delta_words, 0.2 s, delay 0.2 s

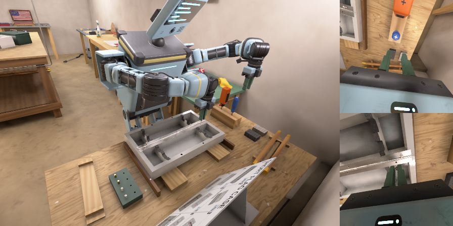R 213 519 779, 1 100 0, 81 0 59, 8. L 462 370 890, -1 100 -1, 80 1 59, 28. Base. Camera 643, 3 54 84, 100 -6 0

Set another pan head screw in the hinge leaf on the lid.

R left 1 down 12 away 1 tipaway 0 close 8 L right 0 B500500500
